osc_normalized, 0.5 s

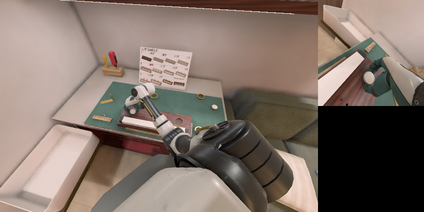R 520 -187 68, 3 3 -100, 64 77 4, 36, tips 15 20 124, 24 71 125, 7 71 125, -10 43 56, -22 42 51. Base. Head -38 52. Camera 54 -50 711, 48 -38 -79, -61 -79 0

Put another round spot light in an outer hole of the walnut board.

[0.002, 0.003, -0.021, 0.002, 0.003, -0.014, 0.56, 0.007, 0.001, -0.001, 0.000, 0.000, 0.000, 0.000, 0.000, 0.000, 0.000, 0.000, 0.000, 0.000, 0.000, 0.000, 0.000, 0.000, 0.000, 0.000, 0.000]
